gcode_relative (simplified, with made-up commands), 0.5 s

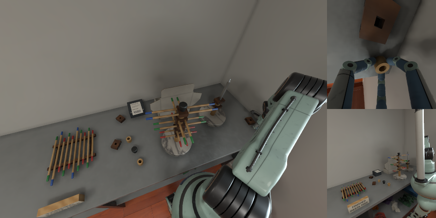R 181 -630 24, -14 -35 -93, -35 -86 38, 29, tips 0 -23 146, 19 11 147, -20 11 146. Base. Head -22 50. Camera 39 181 766, 59 -24 -77, -38 -93 0

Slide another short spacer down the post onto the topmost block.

G91 G1 X0.0 Y0.1 Z8.1 A0.0 B0.0 C0.0 S13.4
M100 (thumb) 0.0 2.7 -1.2
M100 (index) -3.2 -1.3 -1.3
M100 (middle) 3.2 -2.2 -1.2
